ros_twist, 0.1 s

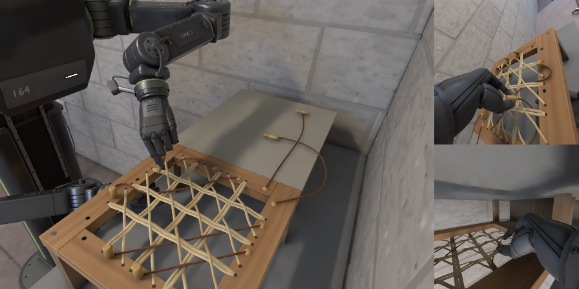R 430 -29 838, 80 -15 59, 46 78 -43, 6, tips 13 26 105, 13 53 106, 6 36 62, -8 34 55, -18 33 50. L 442 -8 945, 18 5 -98, -60 79 -7, 3, tips 12 -28 104, 13 -50 106, 6 -38 53, -8 -35 47, -18 -35 43. Base. Camera 731 -315 1261, -39 73 -56, 87 49 3

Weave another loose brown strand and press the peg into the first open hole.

right_twist: {linear: {x: 0.000, y: 0.000, z: 0.000}, angular: {x: 0.00, y: 0.00, z: 0.00}}
right_gripper: {position: 0.006}
right_thumb: {thumb_x: 0.000, thumb_y: 0.000, thumb_z: 0.000}
right_index: {index_x: 0.000, index_y: 0.000, index_z: 0.000}
right_middle: {middle_x: 0.000, middle_y: 0.000, middle_z: 0.000}
right_ring: {ring_x: 0.000, ring_y: 0.000, ring_z: 0.000}
right_little: {little_x: 0.000, little_y: 0.000, little_z: 0.000}
left_twist: {linear: {x: -0.012, y: 0.005, z: 0.091}, angular: {x: 0.33, y: -0.18, z: -0.55}}
left_gripper: {position: 0.000}
left_thumb: {thumb_x: 0.000, thumb_y: 0.000, thumb_z: 0.000}
left_index: {index_x: 0.000, index_y: 0.000, index_z: 0.000}
left_middle: {middle_x: 0.000, middle_y: 0.000, middle_z: 0.000}
left_ring: {ring_x: 0.000, ring_y: 0.000, ring_z: 0.000}
left_little: {little_x: 0.000, little_y: 0.000, little_z: 0.000}
cmd_vel: {linear: {x: 0.000, y: 0.000}, angular: {z: 0.00}}
